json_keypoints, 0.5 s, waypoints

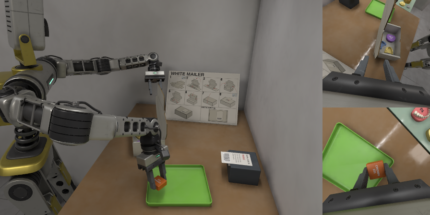R 468 -320 68, 12 -19 -97, -84 -55 0, 43. L 578 232 195, -7 -66 -75, -100 7 3, 43. Base. Camera 336 -946 641, 21 89 -41, 97 -23 -1
{"right": {"points": [453.5, -297.0, 184.5, 494.4, -302.5, 67.5, 441.6, -337.0, 67.7]}, "left": {"points": [586.8, 311.6, 284.1, 546.5, 234.4, 195.7, 609.5, 229.8, 193.5]}, "base": [0.0, 0.0, 0.000]}

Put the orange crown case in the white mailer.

{"right": {"points": [451.5, -248.3, 221.6, 490.4, -249.8, 104.5, 447.6, -287.6, 104.7]}, "left": {"points": [587.0, 311.6, 283.9, 546.7, 234.4, 195.5, 609.7, 229.9, 193.3]}}
